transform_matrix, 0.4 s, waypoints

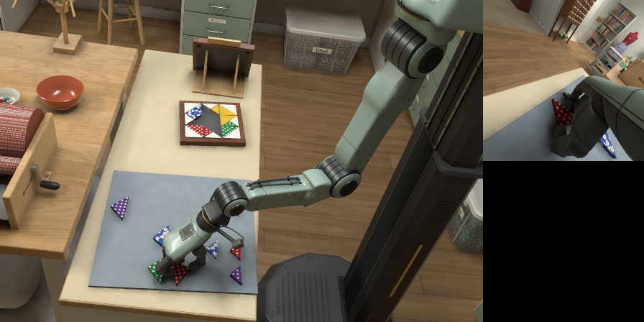R 559 273 12, 0 0 -100, 91 41 0, 21, tips 22 27 129, 22 84 131, 8 52 83, -13 49 73. Base. Camera 514 1056 1169, -6 -73 -68, -99 -4 13
matrix: -0.411 0.912 0.000 0.559 0.912 0.411 -0.002 0.273 -0.002 -0.001 -1.000 0.012; gripper: 0.021; thumb: 0.022 0.027 0.129; index: 0.022 0.084 0.131; middle: 0.008 0.052 0.083; ring: -0.013 0.049 0.073
base: 0.000 0.000 0.000

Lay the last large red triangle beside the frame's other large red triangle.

matrix: -0.419 0.908 0.002 0.559 0.908 0.419 -0.002 0.273 -0.002 0.001 -1.000 0.028; gripper: 0.018; thumb: 0.022 0.028 0.129; index: 0.023 0.080 0.130; middle: 0.008 0.052 0.081; ring: -0.014 0.050 0.071
base: 0.000 0.000 -0.001
